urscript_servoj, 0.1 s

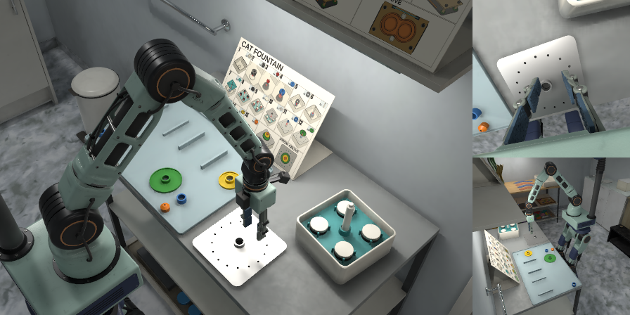R joints 13 36 -3 117 3 27 -15, 441 -116 87, 0 0 -100, -6 -100 0, 46. Torso joints 416. Base. Camera -137 -694 1205, 46 52 -72, 74 -67 -1
servoj([0.2287, 0.6239, -0.0518, 2.0477, 0.0600, 0.4711, -0.2662])
rq_move(171)
set_torso([0.416])
set_base([0.000, 0.000, 0.0000])

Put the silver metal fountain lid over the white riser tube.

servoj([0.2043, 0.6135, -0.0452, 2.1437, 0.0619, 0.3839, -0.2531])
set_base([0.000, 0.000, -0.0001])
